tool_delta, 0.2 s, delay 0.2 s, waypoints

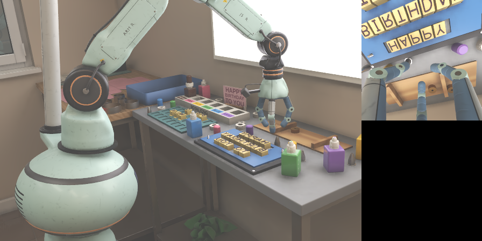R 256 413 1134, 0 100 0, 32 0 95, 49, tips 0 -38 147, 25 15 147, -26 15 147. Base. Camera 471, -3 31 95, 100 9 0

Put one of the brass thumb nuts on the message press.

R493511500500500486493t500504500i496497499m505498499 B500500500
